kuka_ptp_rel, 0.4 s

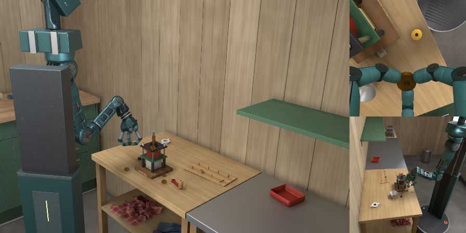R joints 29 8 113 -39 -102 -123, 347 -229 977, 0 0 -100, 19 98 0, 20, tips 0 -19 135, 16 9 135, -15 9 134. Torso joints 803. Base. Camera -1406 -672 1766, 94 11 -33, 12 -99 2

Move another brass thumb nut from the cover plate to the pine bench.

PTP_REL {A1 -1.78, A2 -5.26, A3 -12.38, A4 2.99, A5 19.23, A6 3.67}
GRIP(5.3)
